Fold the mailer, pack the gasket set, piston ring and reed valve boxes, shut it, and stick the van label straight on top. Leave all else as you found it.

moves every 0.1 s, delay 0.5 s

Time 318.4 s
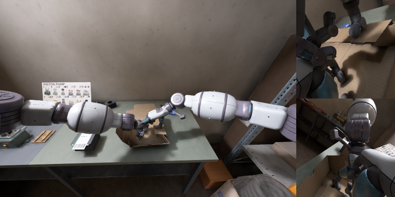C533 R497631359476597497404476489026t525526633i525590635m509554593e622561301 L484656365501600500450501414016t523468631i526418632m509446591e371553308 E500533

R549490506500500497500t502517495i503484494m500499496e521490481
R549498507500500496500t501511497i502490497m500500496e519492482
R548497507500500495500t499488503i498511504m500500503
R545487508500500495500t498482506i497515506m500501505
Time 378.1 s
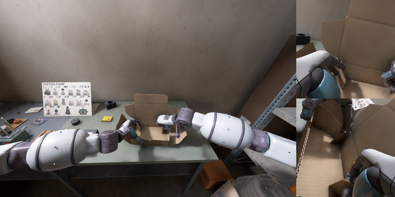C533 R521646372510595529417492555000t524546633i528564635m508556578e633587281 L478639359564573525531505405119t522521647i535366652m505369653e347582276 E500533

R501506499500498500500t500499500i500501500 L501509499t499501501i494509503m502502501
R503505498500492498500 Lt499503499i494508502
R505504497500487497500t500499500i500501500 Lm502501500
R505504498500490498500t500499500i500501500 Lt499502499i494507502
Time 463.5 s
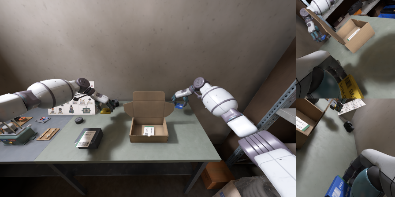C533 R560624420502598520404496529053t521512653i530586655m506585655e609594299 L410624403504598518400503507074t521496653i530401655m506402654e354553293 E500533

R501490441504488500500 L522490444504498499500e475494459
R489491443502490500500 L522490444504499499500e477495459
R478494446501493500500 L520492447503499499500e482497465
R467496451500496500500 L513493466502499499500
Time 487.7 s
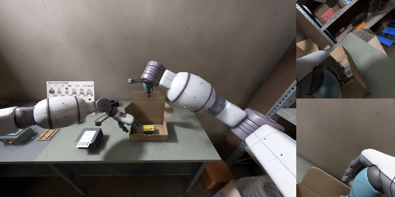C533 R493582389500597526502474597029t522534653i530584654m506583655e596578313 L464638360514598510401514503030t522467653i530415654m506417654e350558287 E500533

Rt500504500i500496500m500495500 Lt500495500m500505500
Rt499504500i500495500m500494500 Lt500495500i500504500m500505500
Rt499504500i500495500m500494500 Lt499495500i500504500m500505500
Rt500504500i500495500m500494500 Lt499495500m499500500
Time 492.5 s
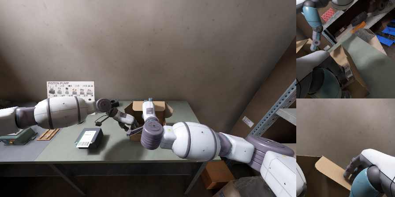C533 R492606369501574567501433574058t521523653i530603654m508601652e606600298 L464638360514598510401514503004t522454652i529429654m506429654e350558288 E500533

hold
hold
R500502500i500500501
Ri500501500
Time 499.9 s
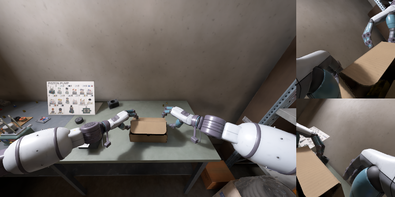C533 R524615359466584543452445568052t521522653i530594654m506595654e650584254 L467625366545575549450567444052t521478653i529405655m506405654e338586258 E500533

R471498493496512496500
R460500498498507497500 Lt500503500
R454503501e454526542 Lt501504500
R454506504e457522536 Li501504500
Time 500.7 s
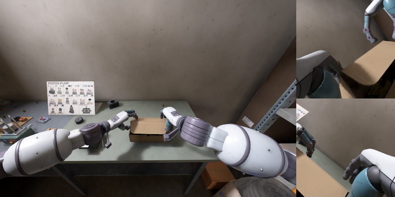C533 R513611352491591540480459589053t521521653i530595655m506595654e630600275 L466625366544575550451567444052t521477653i529405655m506405654e338587258 E500533

R501523512498500500500
R502524505503500500500 Lt500505501i499502499
R501524495511500502500e508516476 Li499500499
R501520490508500502500 L493496499t500506501i499498500
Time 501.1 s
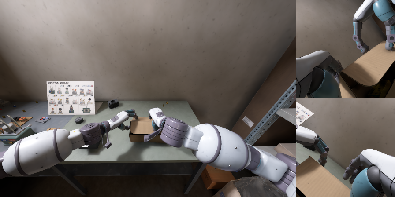C533 R499614354491591541480458589054t521521653i530595655m506595654e618607283 L466625366544575550451567444052t522478653i530406655m506405654e339586258 E500533

R502512494496500500500 L483486499i500497501
R503505498487500497500 L475479498500501501500
R504502497485500496500t499502500 L474478497499503501500t500499500
R505501495486500497500i500497499 L476480495498504502500t500496500i500499500
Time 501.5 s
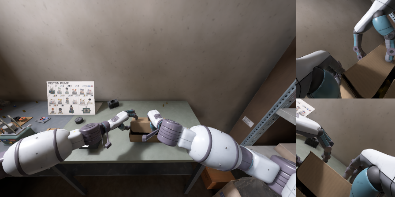C533 R498623357491590542480457588054t522520653i530595655m506595654e619611278 L466625366544575550451567444050t522478653i530409654m506405654e338586258 E500533

R505499495488501498500e498489511 L482483495497503503500
R503500496492501498500m500497500e497492510 L488487496497503503500
R501501498494501499500i499498500 L491491497497503503500
R499502499495501499500t500499500 L491493497498503502500
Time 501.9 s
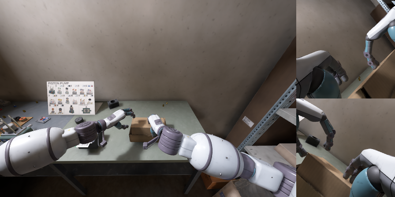C533 R499627354492592537480462590056t522520653i530597655m506596655e619610279 L460619365544575549449566445057t521483653i530406655m506405654e333577254 E500533

R499500499495501499500 L491491497498503502500
R499501498495501499500m501497499 L492492496498503502500
R500501499495501499500i501500500 L492491497498503503500
R500502499495501499500 L492493497497502503500
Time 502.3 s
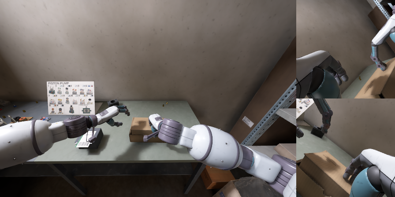C533 R501627352495597525480475595054t521522653i530595654m506597655e618607283 L453613363544578545445563445054t522480654i530405655m506405654e330563253 E500533

R500501499495501499500 L492491498497502502500
R499502499495501499500 L492492497498503502500
R499502499495500499500m499498500 L491492497498503503500
R499502499495500499500m499499500 L491492497498503503500
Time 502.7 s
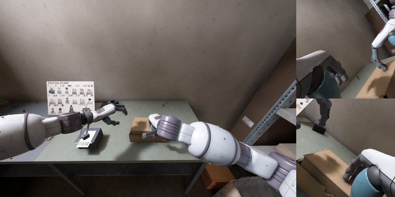C533 R501627351496598518481481596053t521521653i529594654m506595654e616606285 L449610362543580541441560446054t522479654i530405655m506405654e328552253 E500533

R500502499495501499500 L492491497497503503500
R500502499495501499500 L492492497497503503500
R500502499495501499500 L491491498498502503500
R500502500495501499500 L491492498498502502500e503478498
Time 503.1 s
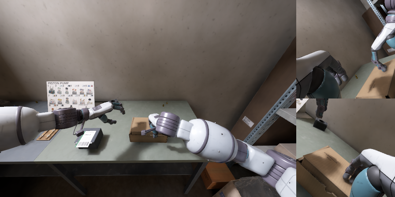C533 R500628351498599512482488598053t521521653i530595654m506594654e614606286 L446607360542582538437557447054t522479654i530405655m506405654e328540253 E500533

R499502499495501499500i500499500m500501500 L491492497498503502500e502484497
R499502500496501499500 L492491497498503502500e501489496
R499503500496501499500i500499501 L492490497498503503500e498494492
R500504500496501499500 L491492497497503503500e498498493
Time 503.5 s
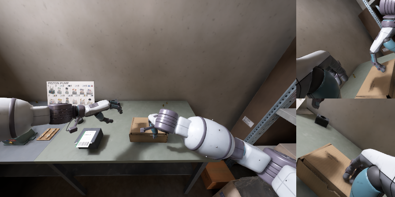C533 R500628350499600505483494598053t521521653i530595654m506594654e613606288 L443604359541585534433553447054t522479654i530405655m506405654e330527253 E500533

R500504500496500499500 L491492497497503503500e498497493
R500503500497500499500 L491490497497503502500e499495494
R500505500496500500500i500500499 L491492496497503502500e498497493
R499504499496501500500 L491491497498503502500e498498493
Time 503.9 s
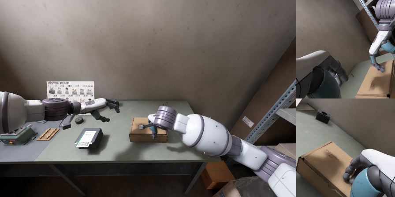C533 R500629350500600500484500599053t521521653i530595654m506594654e611606290 L439600358539587530430550449054t522479654i530405655m506405654e330523251 E500533

R499503500i499499499 L493493498499502502500e499498495
Le499499497
R501490501499499499500
R504473501500497500500e504484508
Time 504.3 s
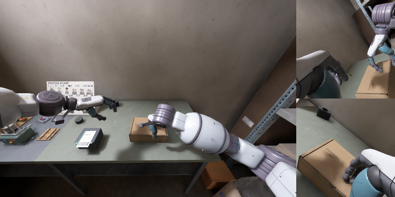C533 R500630349501600495484505599054t521521653i530595655m506595654e610606291 L435597356537589525426545450054t522479654i530405655m506405654e329521248 E500533

R508465503502492501500
R515471505503486501500
R519482506503482502500i501500500
R521488507504480502500
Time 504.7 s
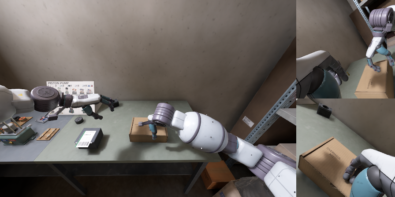C533 R500631349501600492485508599054t521521653i529595654m506595654e609605291 L433595355536590523424543451054t522479654i530405655m506405654e328521246 E500533

R521491507504480502500
R521490508504480502500
R520490508504480503500
R520490508505480503500
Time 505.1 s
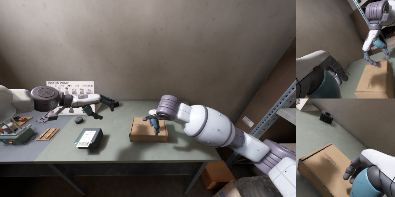C533 R504619351502600495472505596053t521521653i529595654m506595654e617598291 L433595355536590523424543451054t522479654i530405655m506405654e329521246 E500533

R521491507504481503500
R521491507504481502500e521484483
R521491508504481502500
R521490508504480503500
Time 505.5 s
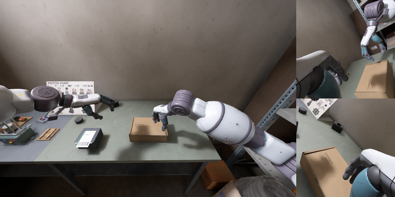C533 R512615354500600501446499584053t521521653i530594654m506595654e628592283 L433595355536590523424543451054t522479654i530405655m506405654e328521246 E500533

R521491508504480503500
R521491508504480502500
R520490508504481502500
R520490507504481502500
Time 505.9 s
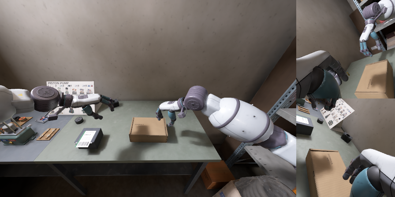C533 R520611357496600507426493566053t521521653i530594654m506595654e636587276 L433595355536590523424543451054t522479654i530405655m506405654e328521246 E500533

R516493506503485501500
hold
R501500501500498500500
hold
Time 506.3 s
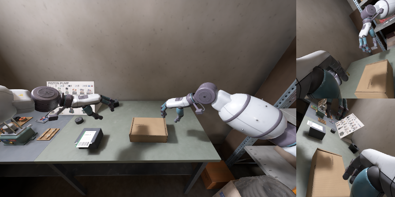C533 R528608360491599511411487543053t521521653i530594654m506595654e640584273 L433595355536590523424543451054t522479654i530405655m506405654e328521246 E500533

hold
B498500500
B489500500
B474500500
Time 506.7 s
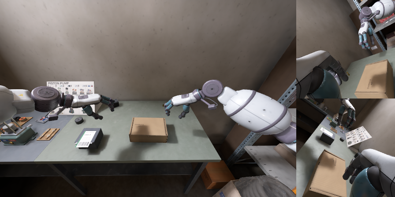C533 R533605362487598513405484527053t521521653i530594654m506595654e640584272 L433595355536590523424543451054t522479654i530405655m506405654e328521246 E500533

B459500500
B449500500
B447500500
B455500500
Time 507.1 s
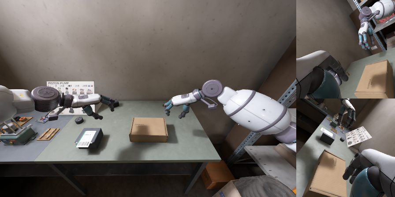C533 R533605362487598512405484527053t521521653i530594654m506595654e640583271 L433595355536590523424543451054t522479654i530405655m506405654e328521245 E500533

B470500500
hold
R500505507
hold
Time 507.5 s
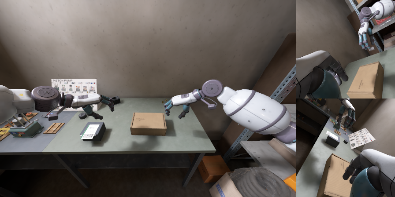C533 R533605363487598513405484527053t521521653i530594654m506595654e640584273 L433595355536590523424543451054t521479654i530405655m506405654e328521248 E500533

hold
hold
hold
hold
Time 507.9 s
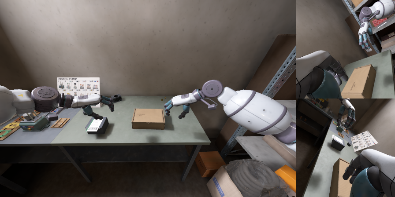C533 R533605362487598513405484527053t521521653i530594654m506595654e640584273 L433595355536590524424543451054t521479654i530405655m506405654e328521247 E500533

hold
hold
hold
L501496500505505505500e500501501
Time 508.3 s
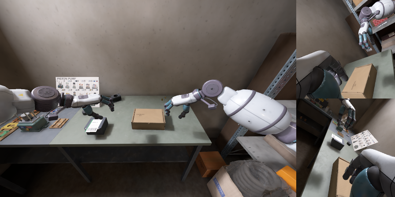C533 R533605362487598513405484527053t521521653i530594654m506595654e640584273 L433595355536590523424543451054t521479654i530405655m506405654e328521247 E500533

L503492500509509509500e500503502
L504490502511512512500e500504503
L503490502511512512500e500505503
L503491502512512512500e500506503
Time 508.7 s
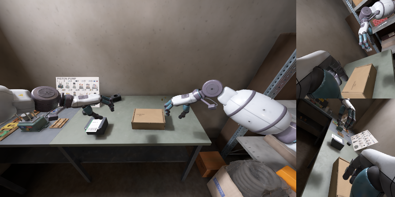C533 R533605362487598513405484527053t521521653i530594654m506595654e640584272 L433595355536590523424543451054t521479654i530405655m506405654e328521246 E500533

L503490502512512512500e500508504
L503492501511512512500e500510505
L503491502511511512500e500511505
L503492502511511512500e500511505
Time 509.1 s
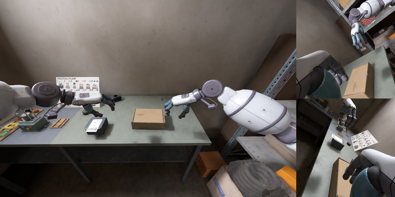C533 R533605362487598512405484527053t521521653i530594654m506595654e640584272 L434592356527591531412536468054t521479654i530405655m506405654e328523248 E500533

L503492501512512512500
L502493501512512512500
L503493501511512512500
L503494502511512512500
